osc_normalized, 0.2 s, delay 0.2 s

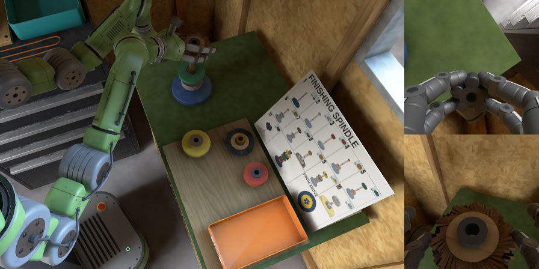R 698 84 296, 86 10 -50, 11 -99 0, 126, tips 18 -73 147, 18 72 146, -18 57 149, -18 -56 148. L 631 287 75, 0 0 -100, -57 82 0, 10, tips 18 13 145, 18 -13 146, -18 -22 147, -18 23 146. Base. Camera 284 -482 1073, 28 34 -90, 80 -60 2

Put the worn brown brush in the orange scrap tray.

[0.001, 0.002, 0.000, 0.000, 0.000, 0.000, -1.00, 0.000, 0.000, 0.000, 0.000, 0.000, 0.000, 0.000, 0.000, 0.000, 0.000, 0.000, 0.000, 0.000, 0.000, 0.000, 0.000, 0.000, 0.000, 1.00, 0.000, 0.000, 0.000, 0.000, 0.000, 0.000, 0.000, 0.000, 0.000, 0.000, 0.000, 0.000, 0.000, 0.000, 0.000]
